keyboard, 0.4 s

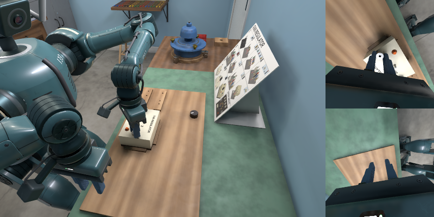R -170 407 215, 0 100 0, -98 0 22, 30. L -105 466 433, -1 100 -1, -48 1 88, 21. Base. Camera 548, -2 65 76, 100 3 0

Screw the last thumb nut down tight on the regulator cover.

L> e52 l1 x3
